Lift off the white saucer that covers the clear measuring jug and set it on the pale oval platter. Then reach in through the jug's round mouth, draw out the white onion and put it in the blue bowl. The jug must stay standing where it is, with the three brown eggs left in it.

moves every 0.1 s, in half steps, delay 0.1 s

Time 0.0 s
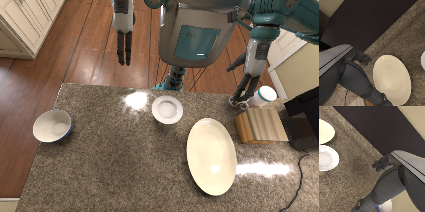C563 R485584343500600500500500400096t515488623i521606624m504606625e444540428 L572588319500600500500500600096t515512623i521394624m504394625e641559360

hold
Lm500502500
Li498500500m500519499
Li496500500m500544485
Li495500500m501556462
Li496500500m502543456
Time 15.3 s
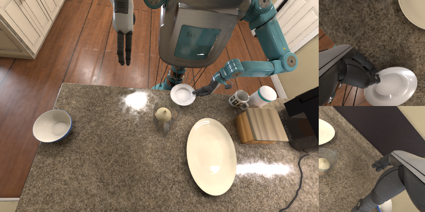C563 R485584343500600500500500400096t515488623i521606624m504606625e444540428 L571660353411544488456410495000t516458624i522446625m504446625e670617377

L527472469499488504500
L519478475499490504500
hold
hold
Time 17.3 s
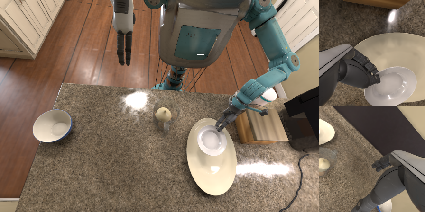C563 R485584343500600500500500400096t515488623i521606624m504606625e444540428 L592654299445542428475409466000t516459625i522446625m503447625e665612371

L504524442503480496500
L504536462507492493500
L502536482510498492500
L499530494512500492500
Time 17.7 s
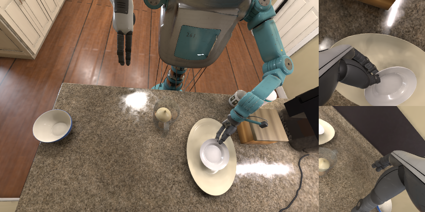C563 R485584343500600500500500400096t515488623i521606624m504606625e444540428 L593660287456547424476412459000t516459625i522446625m503447625e655612366

L498524500514500491500
L500522500518500489500
L500520500521500486500t503467482m501510495
L500520502521500486500
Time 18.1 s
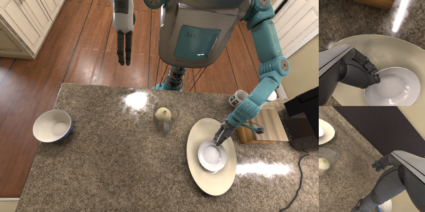C563 R485584343500600500500500400096t515488623i521606624m504606625e444540428 L593666287459559430471419449000t516458624i522446625m503446625e648612363

L500512502514500493500
hold
hold
L500500500500500498500
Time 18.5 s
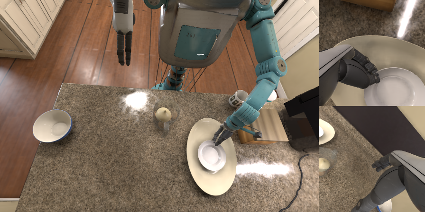C563 R485584343500600500500500400096t515488623i521606624m504606625e444540428 L593668287462566436467425442000t515458624i522445625m503446625e643611361

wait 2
Lt502476488i498517492m501509495
Lt501491497i499506498m501503499
Lt500501500i500499500m500499500
Lt500501500i499498500
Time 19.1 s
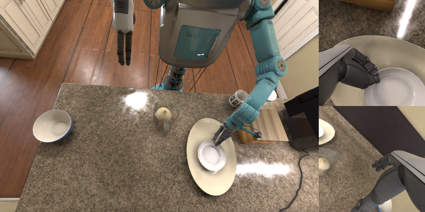C563 R485584343500600500500500400096t515488623i521606624m504606625e444540428 L593668287463567436466426442000t515458624i523446625m503445625e642611361

Lt500501500i500498500m500498500
Lt500502500i500498500m500498500
Lt500506499i500495499m500495499
Lt500509499i499492499m500493499
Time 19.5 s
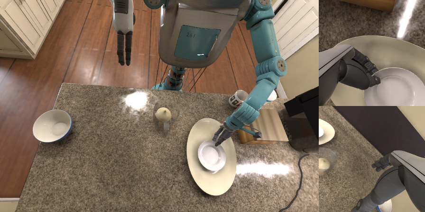C563 R485584343500600500500500400096t515488623i521606624m504606625e444540428 L593668287463567436466426442003t515460624i522442626m503443626e642611361

Lt500507500i499492499m501495499
Li499495500
Li500501500m501500500
Li500503500
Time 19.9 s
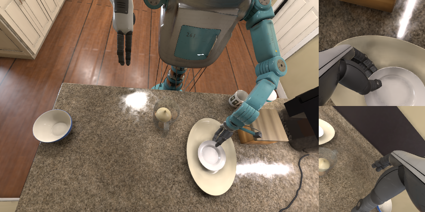C563 R485584343500600500500500400096t515488623i521606624m504606625e444540428 L593668287463567436466426442018t515469624i521434625m504437625e642610361

Li500504500
Lm500501500
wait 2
Ri499500500m500493500
Ri497500500m500467494
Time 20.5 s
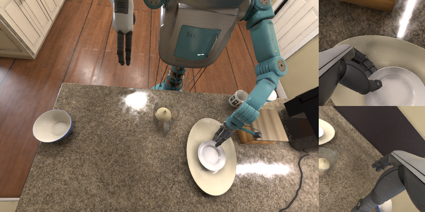C563 R485584343500600500500500400096t515488623i521606624m504606625e444540428 L593668287463567436466426442016t515469624i521438625m504438625e642610361

Ri495500500m501444473
Ri495500500m502448456
Rm502470459
hold
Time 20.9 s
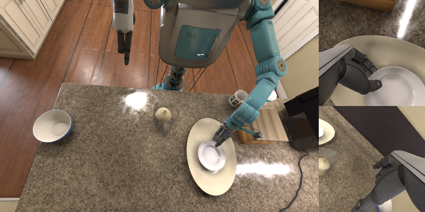C563 R485584343500600500500500400072t515488623i516605624m506546586e444540428 L593668287463567436466426442016t515469624i521438625m504438625e642610361

Rm500497492
Rm500499495
Ri500498501m500500496 Lt500501500i500499500m500499500
Rt500506502i500489502 L503496505t500507500i500493500m500493500
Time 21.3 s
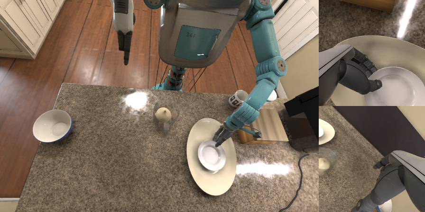C563 R485584343500600500500500400072t515488623i515605624m506543576e444540428 L593668287463567436466426442016t515469624i521438625m504438625e642610361

Rt500511501i500485501 L507490514t500512500i500487500m500488500
R500510502500494500500t500511501i500487501 L513484519t500517500i500483500m500483500
R497526504500486500500t500511500i500497500 L513482519t500518500i500482500m500482500
R493538505500480500500t500501500i500498500 L509472516t500517500i500484500m500484500
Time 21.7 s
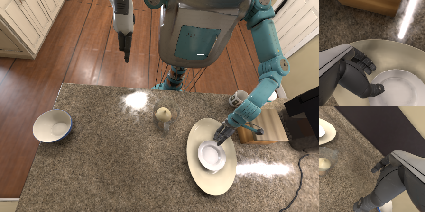C563 R485586343500600500504500400052t515500624i515591626m506544574e442542428 L595665291463567436466426442049t515485625i521421625m504421625e647610362

R491542504500478500500t500507501i500490500m500500498 L506458511
R493544505500478500500t500501500i499500500m501500500 L508440510
R493544505500478500500t500510500i500495500m500500499 L508424512m500498500
R493542505500476500500t500500499i500505499m500500501 L509416514
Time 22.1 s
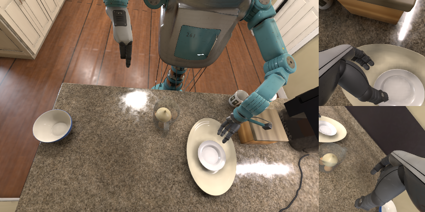C563 R484594344500600500519500402047t515504625i515587626m506544574e438550428 L597655293463567436466426442070t515496624i521411625m504411625e650607362

R493542505500476500500i500502500 L507416514
R493542505500478500500i500504500 L508428512
R493542505500478500500 L504440509
R495532505500482500500 L503460507
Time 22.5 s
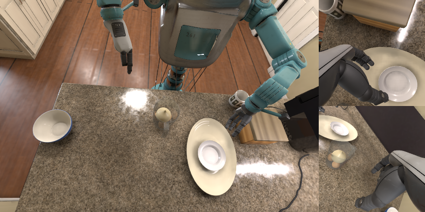C563 R482603345500600500535500406048t515504624i515590626m506544574e433562427 L598639296463567436466426442071t515496624i521411625m504410625e654600361

hold
L502498500
R500500500
hold
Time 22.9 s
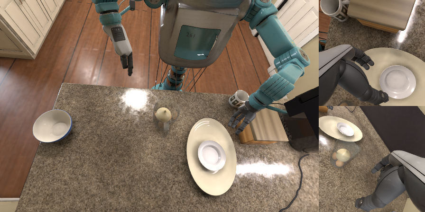C563 R482606346500600500541500409048t515503624i515590626m506544574e431569427 L599635297463567436466426442071t515496624i521411625m504410625e655597361

hold
R498500498
R496502497500500498500
R489504494501500494500
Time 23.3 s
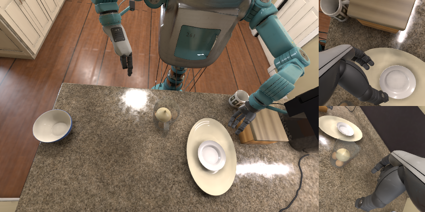C563 R481606345500600500540500409048t515503624i515590626m506544574e431569427 L599635297463567436466426442071t515496624i521411625m504410625e655597361

R482510488502500490500e494528499
R479518483503500486500
R480524480504498482500e495554487
R485532474504494478500e497570477
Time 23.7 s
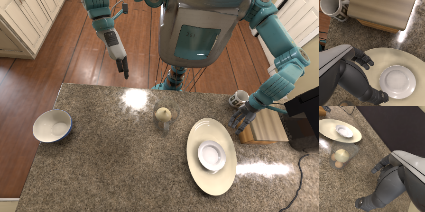C563 R478609343509600501541498409048t515503624i515590626m506544574e430575426 L599635297463567436466426442071t515496624i521411625m504410625e655597361

R495542466505488476500e501578464
R512548462505482476500e508576451
R533548456504474478500e515568436
R553550451504468480500e524562421
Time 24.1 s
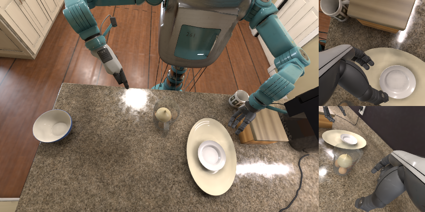C563 R479618336525596507549494413048t515503624i515590626m506544574e430591419 L598635297463567436466426442071t515496624i521411625m504410625e655597361

R570546447503462484500e535554407
R586540448502458488500e544540401
R595532452499454494500e552520396
R599522457496452499500e557502399
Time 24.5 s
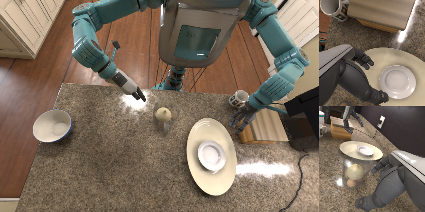C563 R498628324531593520574489434048t515503624i515590626m506544574e441603394 L599635297463567436466426442071t515496624i521411625m504410625e655597361

R597514462495454505500e560488404
R590506467494456509500e562474413
R579500473491460513500e560466424
R566494479491466514500e555462438
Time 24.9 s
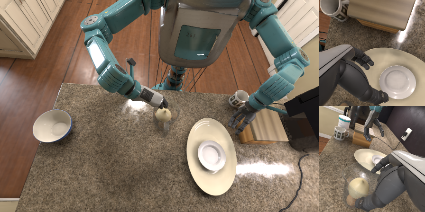C563 R515629318520595525591491459048t515503624i515590626m506544574e451600379 L599635297463567436466426442071t515496624i521411625m504410625e655597361

R551494482491470514500e548462453
R538494485491476513500e540466463
R527494489494484509500e529472475
R516494493497490505500
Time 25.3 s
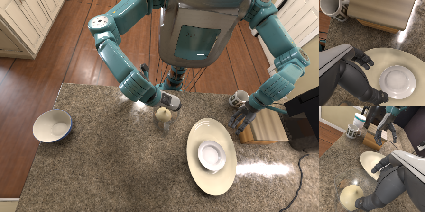C563 R525628315505598521598499480048t515503624i515590626m506544574e464591367 L599635297463567436466426442071t515496624i521411625m504410625e655597361

R507496497
hold
hold
R500502500
R499518504
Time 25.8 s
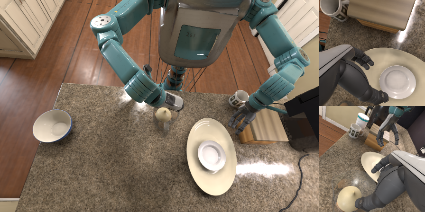C563 R526628314504598521598500482048t515503624i515590626m506544574e465590366 L599635297463567436466426442071t515496624i521411625m504410625e655597361

R498534508
R498542510
R500544508
R501546506
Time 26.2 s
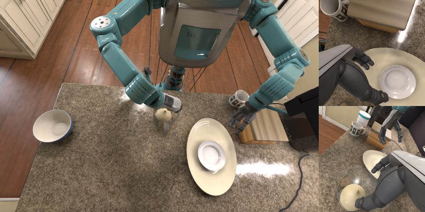C563 R526634316504598521598500482048t515503624i515590626m506544574e464593367 L599635297463567436466426442071t515496624i521411625m504410625e655597361

R500546502
R500546500
R500544500e502512500
R500540500
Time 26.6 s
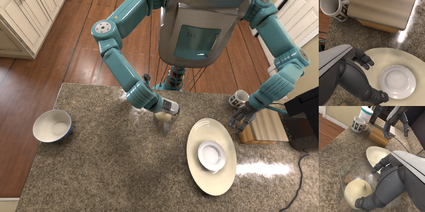C563 R526643316504598521598500482048t515504624i515590626m506544574e464598368 L599635297463567436466426442071t515496624i521411625m504410625e655597361

R498536500
R498532500
R500528502
R500526500
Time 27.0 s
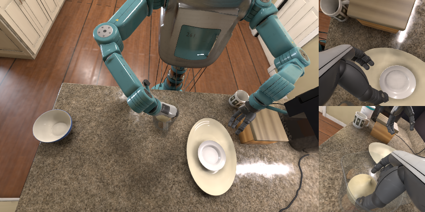C563 R526651316504598521598500482047t516505624i515589626m506544574e464601368 L599635297463567436466426442071t515496624i521411625m504410625e655597361

R498526500t499497500
R498518502
R498514502i500503499
Rt498497500
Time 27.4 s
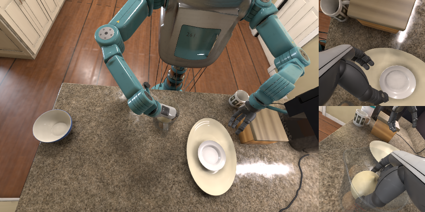C563 R526654316504598520598500482045t516505625i515587626m506544573e465602368 L599635297463567436466426442071t515496624i521411625m504410625e655597361

Ri499505499
Ri499506499m500499502
Rt498497499i499506499
Ri499507499m500499503
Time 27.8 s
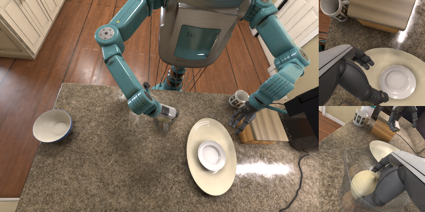C563 R526654316504598520598499482046t516504625i516587626m506544573e465602368 L599635297463567436466426442071t515496624i521411625m504410625e655597361

R496512499
R495512495t498496499i499508499
Ri499508499m500500503
Ri499509499m500500503
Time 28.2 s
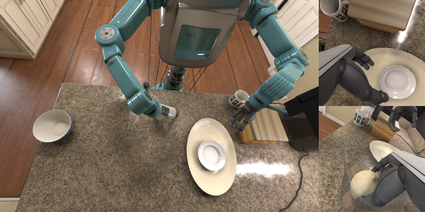C563 R526654316504598520598499482045t517505625i516587626m506543573e466602368 L599635297463567436466426442071t515496624i521411625m504410625e655597361

Rt496495499i498509499
hold
Rt495495498i498509498
R496514497i498509498m500501503
R496516497t495494498
Ri498511498m500501504
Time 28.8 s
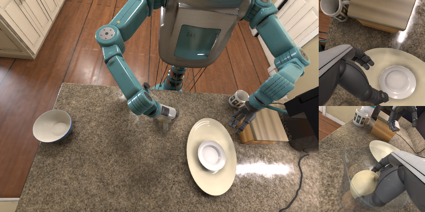C563 R526654315504598520598499482044t517506624i516587626m506543573e466602368 L599635297463567436466426442071t515496624i521411625m504410625e655597361

Rt494493498
Ri498512497
Rt493492498i497513497
Rt495494499i498508499m500500503
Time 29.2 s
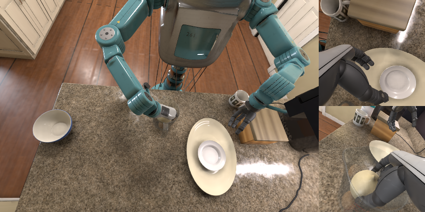C563 R526654315504598520598499482044t517506625i516587626m506543574e466602368 L599635297463567436466426442071t515496624i521411625m504410625e655597361

Rt497505500i500495500m500500499
R495512497t499514499i501485499m500500497
Rt499520499i501481498
Rm500500497
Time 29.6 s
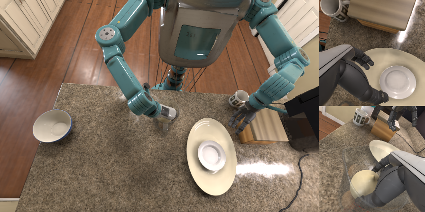C563 R526655315504598520598500482044t517505625i516586626m506544572e466602368 L599635297463567436466426442071t515496624i521411625m504410625e655597361

R498508500500500500500t499520498i501480498m500500497
Rm500500497
R498504500
R498500500m500500497
R498494500
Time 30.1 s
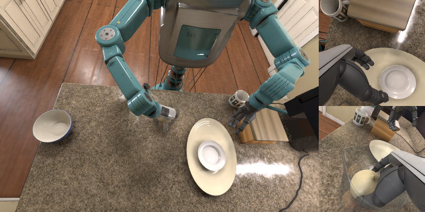C563 R526655315504598520598500482043t518506624i515586625m506543568e466603368 L599635297463567436466426442071t515496624i521411625m504410625e655597361

R498488500
R498488500m500500497
Rt500522498i501478498
hold
